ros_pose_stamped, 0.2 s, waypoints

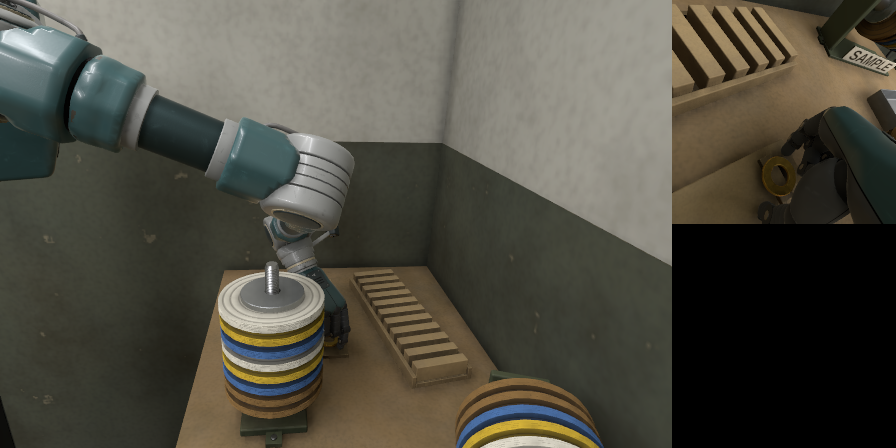R 492 -109 26, 5 1 -100, 19 -98 0, 33, tips 15 14 124, 15 80 125, 6 44 74, -10 40 66, -21 39 60. Base. Camera 135 -718 527, 48 80 -36, 86 -50 4
pose: {position: {x: 0.4919, y: -0.1093, z: 0.0264}, orientation: {x: -0.995, y: -0.097, z: -0.026, w: 0.002}}
gripper: {position: 0.0331}
thumb: {thumb_x: 0.0151, thumb_y: 0.0139, thumb_z: 0.1245}
index: {index_x: 0.0152, index_y: 0.0804, index_z: 0.1255}
middle: {middle_x: 0.0060, middle_y: 0.0436, middle_z: 0.0741}
ring: {ring_x: -0.0099, ring_y: 0.0401, ring_z: 0.0664}
little: {little_x: -0.0214, little_y: 0.0392, little_z: 0.0598}
base: {forward: 0.0000, left: 0.0000, turn_left: 0.000}

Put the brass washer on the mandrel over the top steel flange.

pose: {position: {x: 0.4919, y: -0.1096, z: 0.0238}, orientation: {x: -0.994, y: -0.103, z: -0.028, w: 0.004}}
gripper: {position: 0.0327}
thumb: {thumb_x: 0.0159, thumb_y: 0.0134, thumb_z: 0.1244}
index: {index_x: 0.0150, index_y: 0.0803, index_z: 0.1262}
middle: {middle_x: 0.0060, middle_y: 0.0436, middle_z: 0.0747}
ring: {ring_x: -0.0099, ring_y: 0.0401, ring_z: 0.0668}
little: {little_x: -0.0216, little_y: 0.0386, little_z: 0.0593}
base: {forward: -0.0001, left: 0.0000, turn_left: 0.000}
